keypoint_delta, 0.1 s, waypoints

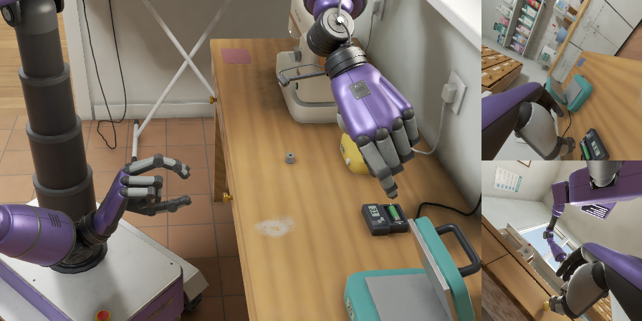R -121 946 1168, 100 -3 8, -4 -98 18, 60, tips 27 38 218, 41 125 219, 11 125 219, -17 70 116, -37 68 104. L 337 734 956, 44 89 -12, -11 19 98, 43, tips 27 -34 217, 26 -130 219, 11 -76 129, -17 -71 115, -38 -68 104. Camera 996, 2 59 81, 100 -4 0

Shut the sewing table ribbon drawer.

done
